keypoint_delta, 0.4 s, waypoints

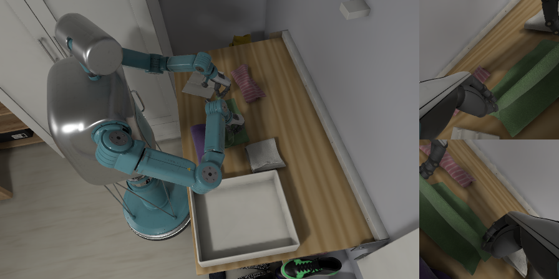R -11 1055 718, -21 98 -3, 93 21 31, 1, tips 16 40 123, 22 56 125, 5 57 124. L -57 1055 936, -20 98 -4, -96 -21 -19, 0, tips 16 -38 125, 22 -53 126, 4 -54 126. Base. Camera 1915, -9 84 54, 99 11 0

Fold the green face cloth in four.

R530529505474489497464492493t502519492i499487495m500494497 L528529507475490493465492492t503474489i497518492m501510495
